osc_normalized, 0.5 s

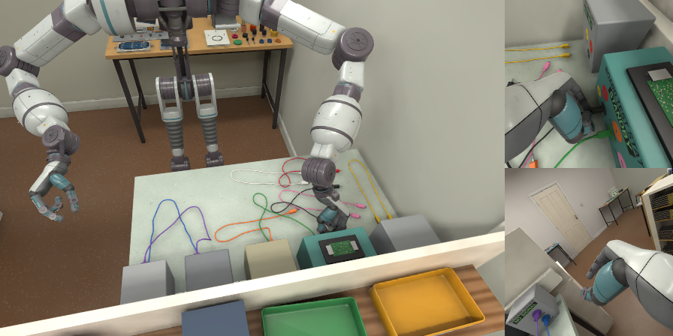R 607 -394 161, 74 51 -44, 57 -82 1, 12, tips 22 35 153, 23 80 155, 8 55 93. L 774 418 31, 46 -33 -82, 5 -92 40, 0, tips 24 -48 132, 27 -70 136, 9 -55 84. Base. Camera 1180 28 943, -63 17 -76, 21 98 4

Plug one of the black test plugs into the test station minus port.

[0.000, 0.000, 0.000, 0.000, 0.000, 0.000, 0.80, 0.000, 0.000, 0.000, 0.000, 0.000, 0.000, 0.000, 0.000, 0.000, 0.039, -0.006, -0.006, 0.000, 0.000, 0.000, 1.00, -0.002, 0.024, 0.010, -0.006, -0.025, 0.015, 0.001, 0.000, 0.009, 0.000, 0.000, 0.000]
